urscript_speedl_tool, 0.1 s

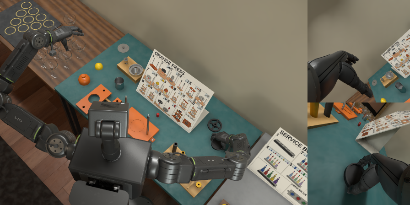R 432 1608 719, 0 100 0, -65 0 76, 66, tips 13 0 105, 20 78 105, 5 79 105, -9 33 55, -18 33 49. L -312 1103 986, 31 91 28, -67 42 -62, 81, tips 13 10 103, 18 -89 104, 3 -90 105, -11 -90 102, -24 -88 86. Base. Camera 1622, 4 85 52, 100 -5 0

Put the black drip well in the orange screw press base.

speedl(in_tool([0.009, 0.020, -0.112, 0.05, -0.04, 0.00]), a=5) # right
rq_move(97) # right
set_thumb([-0.003, -0.007, 0.011]) # right
set_index([0.000, 0.000, 0.000]) # right
set_middle([0.000, 0.000, 0.000]) # right
set_ring([0.000, 0.000, -0.012]) # right
set_little([0.000, 0.000, 0.000]) # right
speedl(in_tool([0.000, 0.000, 0.000, 0.00, 0.00, 0.00]), a=5) # left
rq_move(0) # left
set_thumb([0.000, 0.000, 0.000]) # left
set_index([0.000, 0.000, 0.000]) # left
set_middle([0.000, 0.000, 0.000]) # left
set_ring([0.000, 0.000, 0.000]) # left
set_little([0.000, 0.000, 0.000]) # left
set_base([0.000, 0.000, 0.00])
